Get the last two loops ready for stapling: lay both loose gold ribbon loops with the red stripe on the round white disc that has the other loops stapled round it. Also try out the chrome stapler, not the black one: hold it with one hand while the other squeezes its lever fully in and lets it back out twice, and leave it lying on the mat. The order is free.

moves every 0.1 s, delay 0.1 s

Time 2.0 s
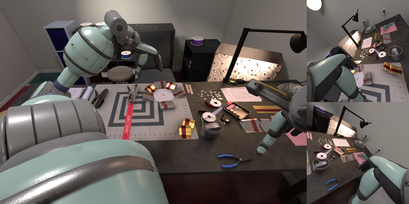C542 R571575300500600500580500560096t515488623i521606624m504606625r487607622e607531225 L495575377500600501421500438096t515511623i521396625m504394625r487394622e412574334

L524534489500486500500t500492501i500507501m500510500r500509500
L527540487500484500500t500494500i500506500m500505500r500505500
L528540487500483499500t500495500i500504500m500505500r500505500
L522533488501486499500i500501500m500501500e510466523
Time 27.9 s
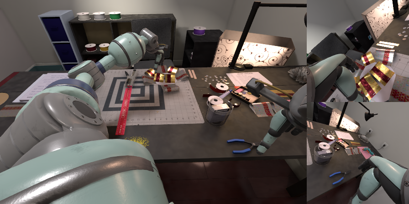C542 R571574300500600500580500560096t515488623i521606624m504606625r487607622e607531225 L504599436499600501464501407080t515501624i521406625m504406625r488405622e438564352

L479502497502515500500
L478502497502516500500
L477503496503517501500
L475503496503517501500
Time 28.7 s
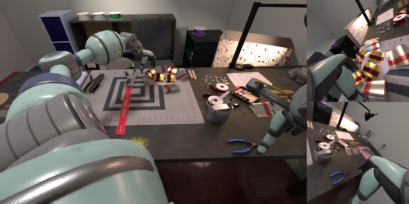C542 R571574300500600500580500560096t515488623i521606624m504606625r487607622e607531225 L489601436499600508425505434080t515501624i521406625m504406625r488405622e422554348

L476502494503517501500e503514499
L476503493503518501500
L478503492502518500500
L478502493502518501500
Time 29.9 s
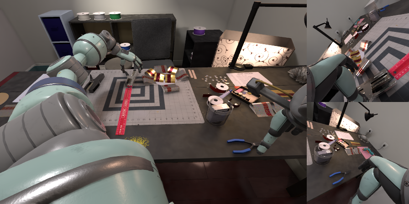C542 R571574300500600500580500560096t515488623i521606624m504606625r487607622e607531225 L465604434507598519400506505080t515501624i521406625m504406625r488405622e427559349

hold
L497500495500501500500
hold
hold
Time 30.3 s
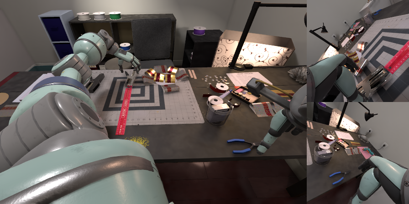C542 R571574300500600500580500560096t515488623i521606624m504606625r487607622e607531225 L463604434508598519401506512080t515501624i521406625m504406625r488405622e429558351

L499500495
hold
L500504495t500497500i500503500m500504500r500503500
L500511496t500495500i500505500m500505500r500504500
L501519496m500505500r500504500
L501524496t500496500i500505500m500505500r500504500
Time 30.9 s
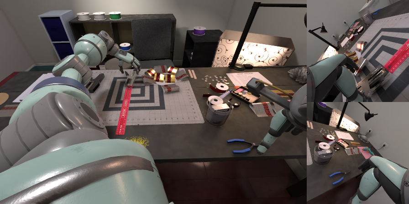C542 R571574300500600500580500560096t515488623i521606624m504606625r487607622e607531225 L463606434508598519401506512074t515498624i521409625m504409625r488408622e430559351

L501525495t500496500i500505500m500505500r500504500
L500520496t500496500i500505500m500505500r500505500
L499512496t500496500i500505500m500505500r500505500
L499505495t500496500i500505500m500505500r500505500
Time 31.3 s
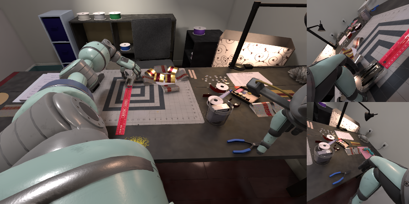C542 R571574300500600500580500560096t515488623i521606624m504606625r487607622e607531225 L464616435508598519401506512063t515493624i521415625m504415625r488413622e433563351

Lt500495500i500505500m500505500r500505500
Li500505500m500505500r500505500
Lt501495500i500505500m500505500r500505500
Lt501495500i500505500m500505500r500505500
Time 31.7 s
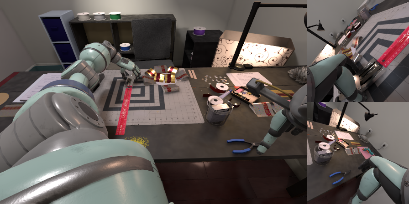C542 R571574300500600500580499560096t515488623i521606624m504606625r487607622e607531225 L464617435508598520401505512056t514492624i521421625m504422625r488420622e434564351

Lt501494500i500505500m500505500r500505500
Li500505500m500499500r500505500
Lt501494500i500505500m500498500r500505500
Lt501494500i500501500m500498500r500506500
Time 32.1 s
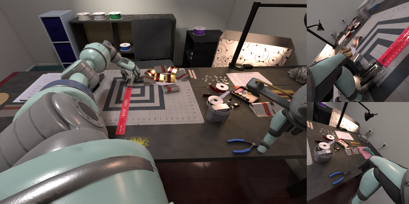C542 R571574300500600500580500560096t515488623i521606624m504606625r487607622e607531225 L464617435507598520401505512049t514490624i521427626m504426625r488426622e434564351

Lt501493500i500503499m500502500r500501500
Lt502481498i500510498m500506499r500503499
Lt503469494i499516496m500508498r500505499
Lt503466493i499517496m500508498r500505499
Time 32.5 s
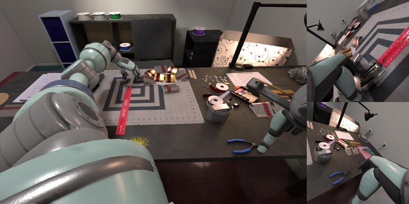C542 R571574300500600500580499560096t515488623i521606624m504606625r487607622e607531225 L464617435507598520401505512045t514488624i521429625m504428625r488428622e434564351

Lt503465492i499519495m500508498
Lr500506498
L500498495
L499492495
L498483494
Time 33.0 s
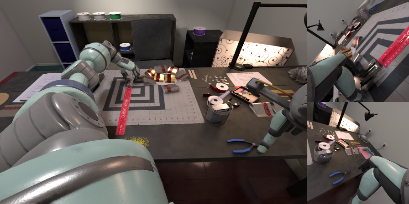C542 R571574300500600500580500560096t515488623i521606624m504606625r487607622e607531225 L464617435507598519401505512043t514487624i520430625m504429625r487429622e434564351

L498474491t502469493i500518495m501507498r501504499e488490497
L498472488t501466492i500520494e486490496
L498477487
L499486490
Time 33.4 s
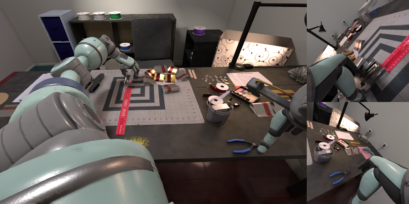C542 R571574300500600500580500560096t515488623i521606624m504606625r487607622e607531225 L464609433508598519401505512043t515487624i521429626m504429625r487429621e427560349

L498494493
hold
hold
hold
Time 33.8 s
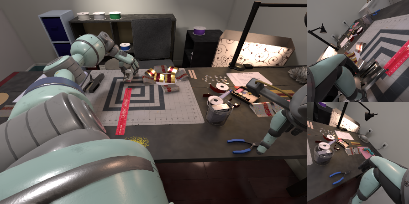C542 R571574300500600500580500560096t515488623i521606624m504606625r487607622e607531225 L464606432508598519401506512043t515487624i521429626m504429625r488429622e424558348

hold
Rt500502501i500499501m500498500r500498500 L500497492501497501500
Rt500505501i500495501m500495500r500495500 L503495489500494502500
Rt500508501i500492501m500492500r500492500 L505493486500491502500e487500493
Rt500509501i500491501m500490500r500491500 L508491485500490502500e488502492
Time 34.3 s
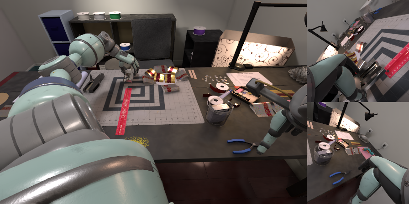C542 R571574300500600500580500560096t515491624i521603625m504604625r488604622e607531224 L465605430506598519400504508043t515487624i521429626m504429625r488429622e421557346

Rt500510500i500491500m500490500r500490500 L509492485500490502500e491504494
Rt500510500i500490500m500489500r500490500 L512489485500488503500t500466492
Rt500510500i500490500m500489500r500489500 L515487482499485504500
Rt500511500i500490500m500489500r500489500 L517485481498483504500
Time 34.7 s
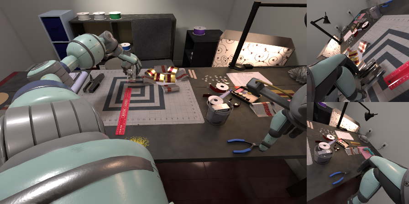C542 R571574300500600500580500560072t515503625i521590626m504591625r488591622e607531225 L469602426498598519400500492043t515487624i521429626m504429625r488429622e415560341

Rt500506500i500495500m500494500r500494500 L517487481498482504500
Rt500508500i500496500r500495500 L517489482497482505500
Rt500499500i500499500m500499500r500499500 L517490482496483505500
Rt500501500i500496500m500496500r500497500 L517491482495483506500
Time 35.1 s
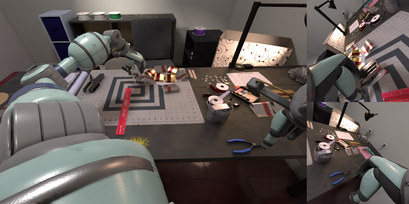C542 R571574300500600500580500560053t515513625i521581626m504581625r488581622e607531225 L475598419487598514406492466043t514487624i521429625m504429625r488428622e412561339

Rt500503500i500497500m500499500 L516492482495483506500
Rt501516498i500492499m500496499 L514494483494484506500
Rt500501500i500499500m500499500 L514495484493484506500
Rt500497500m500499500 L514496484492484506500
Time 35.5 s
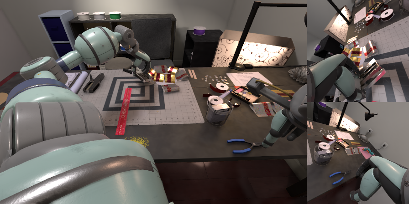C542 R571574300500600500580500560043t515519624i521576625m504578625r488578622e607531225 L482596413476597502419481445043t514487624i521429625m504428625r488428622e414555342

L513497484492485505500
L512497484492485505500
L511498485491485504500
L512498485490485504500
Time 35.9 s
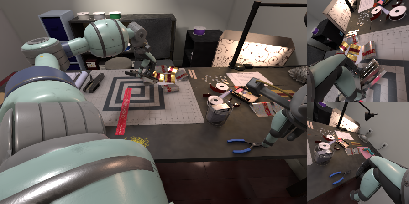C542 R571574300500600500580500560046t515517624i521577626m504578625r488578622e607531225 L488595406469594484435467431043t514487624i521429625m504428625r488428622e419542347

L512498486490485504500
L512497486490486503500
L511497486490486502500
L510498486490486502500
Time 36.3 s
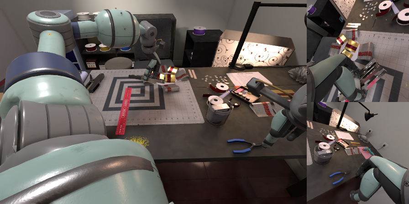C542 R571574300500600500580500560046t515516624i521577626m504578625r488578622e607531225 L495596400470588463453453425043t514487624i521429625m504428625r488428622e428527351

L509498486489486501500
L510498486489486500500
L510498486489486500500
L509498486489487500500
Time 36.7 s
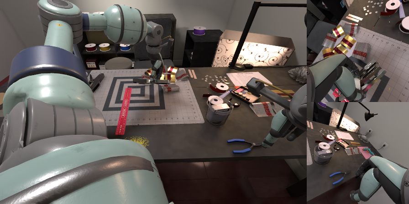C542 R571574300500600500580500560046t515516624i521577626m504578625r488578622e607531225 L500596394479580444469440426043t513487624i521429625m504428625r488428622e435522353

L509498486489487499500
L510498486490486498500
L509499485490486498500
L509499485490486497500
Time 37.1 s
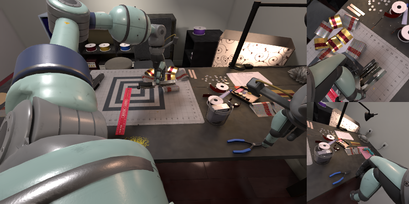C542 R571574300500600500580500560046t515516624i521577626m504578625r488578622e607531225 L506595388493570429483429432043t513487624i521429625m504428625r488428622e439521354

L509499485490486497500t503466492m500508497
L509499485491486496500
L509499484492487496500
R495500501501498500500 L509499483492486495500
